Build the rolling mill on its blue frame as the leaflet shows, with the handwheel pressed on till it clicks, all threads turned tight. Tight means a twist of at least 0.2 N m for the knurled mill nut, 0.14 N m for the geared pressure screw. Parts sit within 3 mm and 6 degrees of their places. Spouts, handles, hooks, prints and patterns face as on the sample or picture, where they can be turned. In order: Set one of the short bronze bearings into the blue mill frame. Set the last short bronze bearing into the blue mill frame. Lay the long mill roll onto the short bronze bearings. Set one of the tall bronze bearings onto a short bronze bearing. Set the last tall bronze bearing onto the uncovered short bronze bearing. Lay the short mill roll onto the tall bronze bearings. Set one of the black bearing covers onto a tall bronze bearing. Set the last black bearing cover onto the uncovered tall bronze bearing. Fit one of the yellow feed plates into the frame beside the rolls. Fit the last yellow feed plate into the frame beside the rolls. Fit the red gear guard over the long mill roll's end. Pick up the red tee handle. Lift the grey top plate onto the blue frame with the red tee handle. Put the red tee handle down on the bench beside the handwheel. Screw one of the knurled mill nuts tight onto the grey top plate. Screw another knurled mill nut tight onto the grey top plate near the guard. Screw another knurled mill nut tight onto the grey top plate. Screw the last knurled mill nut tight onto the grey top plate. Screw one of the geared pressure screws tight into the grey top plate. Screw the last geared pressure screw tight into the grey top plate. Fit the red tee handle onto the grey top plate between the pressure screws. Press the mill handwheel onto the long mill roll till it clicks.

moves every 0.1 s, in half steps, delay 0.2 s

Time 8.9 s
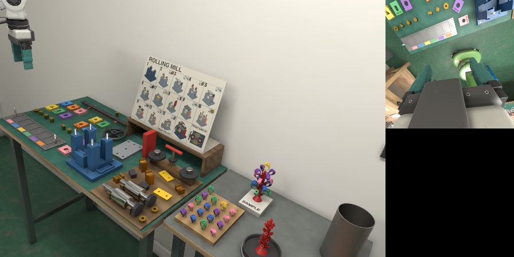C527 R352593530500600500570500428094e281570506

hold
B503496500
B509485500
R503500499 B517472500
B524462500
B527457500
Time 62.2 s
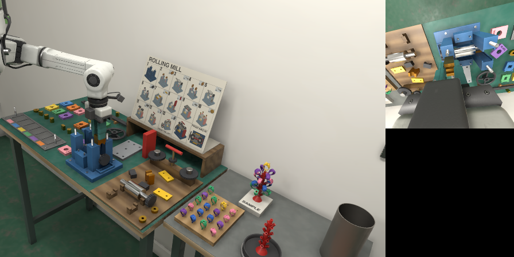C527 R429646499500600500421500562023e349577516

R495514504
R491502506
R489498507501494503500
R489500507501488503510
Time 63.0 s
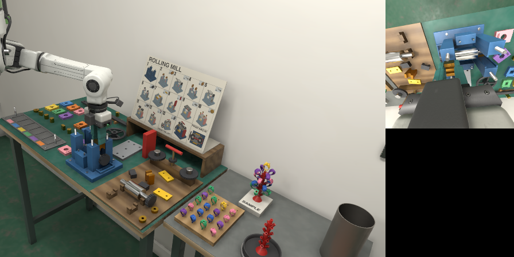C527 R428650499501600500418501557030e348579514

R488498504501482503500
R488500504502482504505
R487498506502480504500
R485498505502480504508
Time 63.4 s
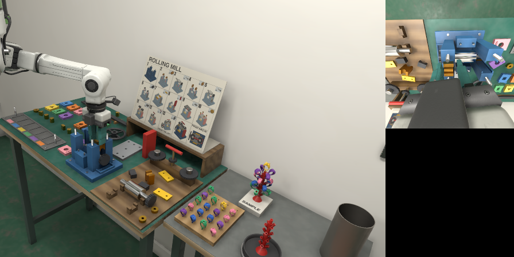C527 R428650499501600499411502546034e346581513

R485498505502482504500
R489500503502484504503
R488500504502488504500
R492500505
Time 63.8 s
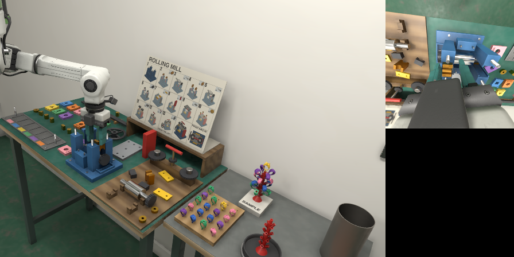C527 R427650499501600499406501535048e345582513

hold
hold
R490508505505498510500
R490514505511498516500
R489518507513498517500
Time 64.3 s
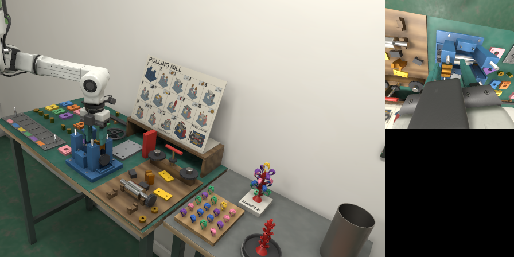C527 R427650499501600500405501532048e345583512

R488522509513498517505
R488524509511498513500
R488526509508496510506
R488524509505496508500
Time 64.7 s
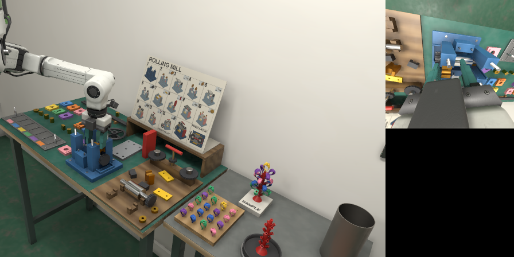C527 R426654499492599506406491532049e351582515

R490520508
R495510504
R499504502
R502500501
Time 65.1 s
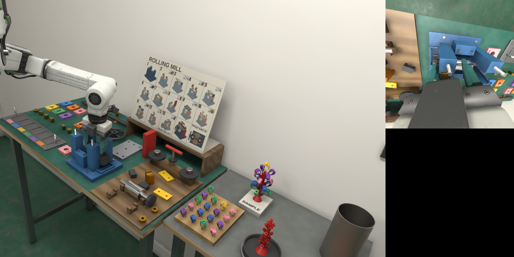C527 R426658499489599508406487532056e353584515

R503496499
R501476498499498497500
R501458498495500492500
R500450500489500487500
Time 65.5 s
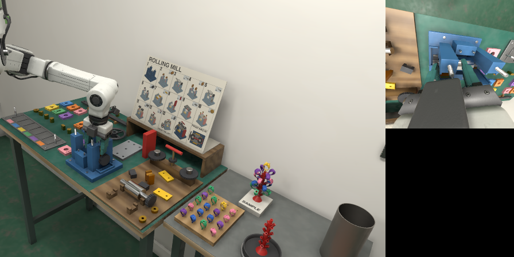C527 R426659499488599509406485531055e355584515

R504452498484498481500
R512442496488490486500
R527436493497482493500
R559456487500472500500
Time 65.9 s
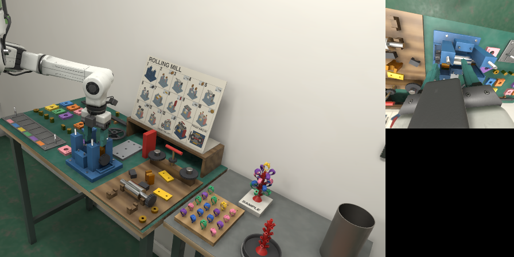C527 R426649499497600502405497531055e347582514

R585484479500464500480
R599508476500462500500e609520517
R599522476500462500500
R598532477500462500500
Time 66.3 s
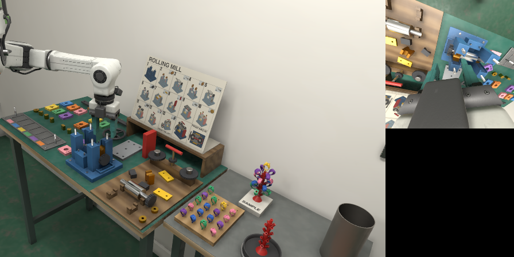C527 R441640495500600500400500508055e364582518

R596536476501460498500
R592542479501460498500
R588548478501462498500
R582552480501464498500
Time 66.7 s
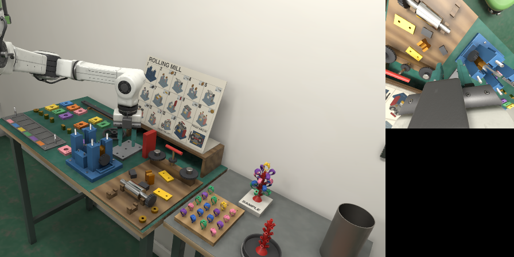C527 R459646491499600500401499483035e381588517

R573554484501466498500
R548548490501476498500
R522540495501486498500
R505524499
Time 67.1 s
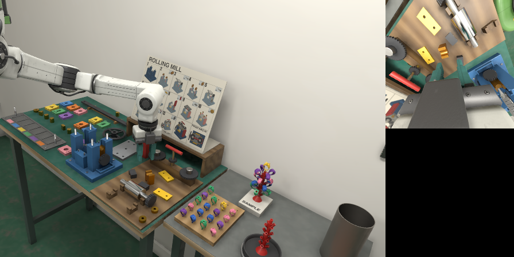C527 R477657487499600500410499457035e398595511

hold
hold
R500498500500500500500
hold
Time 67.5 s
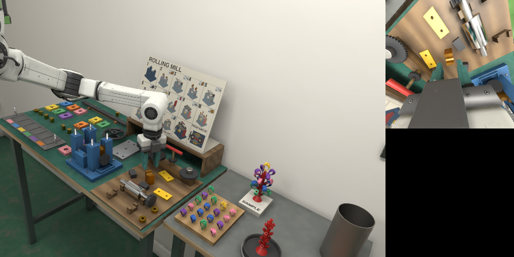C527 R480663486500600500413500451035e400598509

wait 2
R499520502
R499542502e500512493
R500548500
R502540501
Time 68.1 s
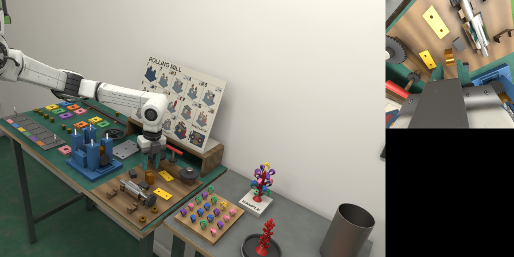C527 R480666486500600500413500451035e400599508

R500524500
hold
hold
R500498500500498500465
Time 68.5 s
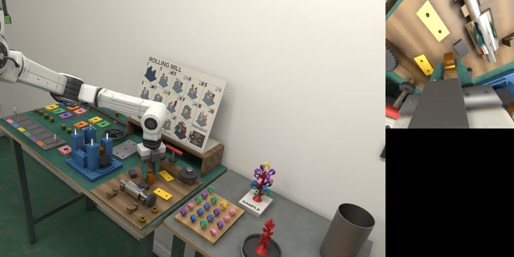C527 R480673486500600500413500451035e400602506

hold
R500500500500500500500
hold
hold
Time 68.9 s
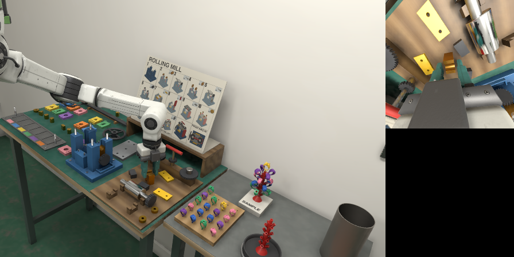C527 R480673486500600500413500450035e400602506

hold
hold
hold
R500476500
R497452501500504500500
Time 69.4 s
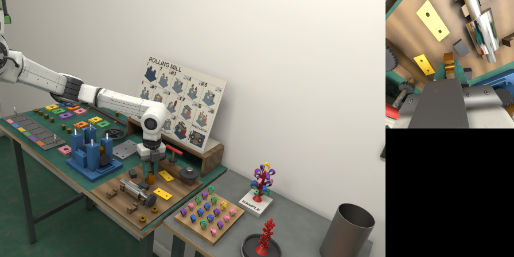C527 R480673486500600500413500451023e400602506

R491424504500518500500
R481406507500530500500
R466402514500536500500e471442536
R449410523500538500500
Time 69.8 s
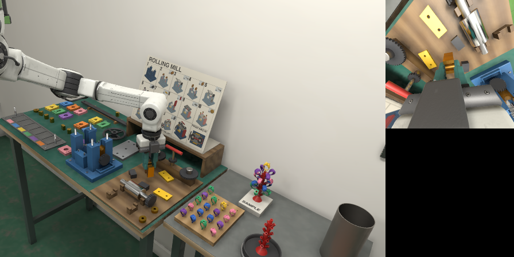C527 R478661487500600500409500459023e399598509

R434422528500538500500
R425432532499538502500
R417444536499538502500
R411452539500538500500
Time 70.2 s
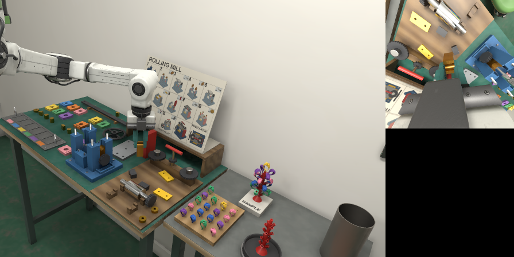C527 R467643492501600500401501485023e390587516

R408460540500538500500e399460509
R405468541499538502500
R405474541499538502500
R404480542500538500500
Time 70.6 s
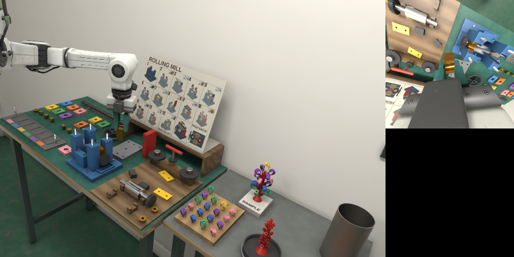C527 R445633501500600500402500517023e364577519

R402486541500538500500
R401492543500538500500
R405500541500536500500
R413508539500534500500e416482461
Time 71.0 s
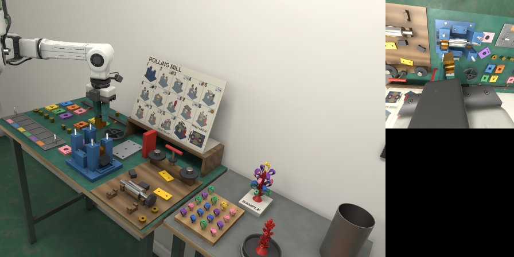C527 R427630509500600500409500541023e347574516

R438516525499526502500
R463520515501516503500
R486514508502508501500
hold
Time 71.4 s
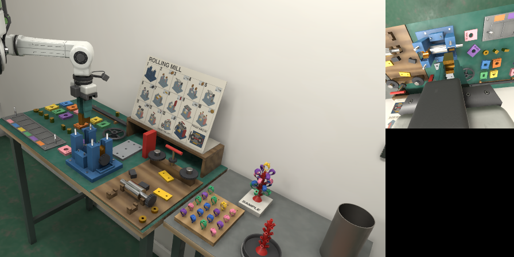C527 R410633516500600500420500561023e328571507

hold
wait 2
R500516500
R501532498
R501536498
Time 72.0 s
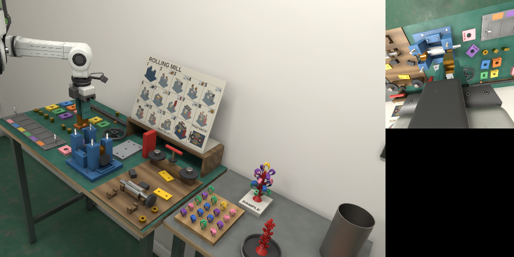C527 R410634517500600500421500561023e328571507

R501530498
R500522500
R500516500
hold
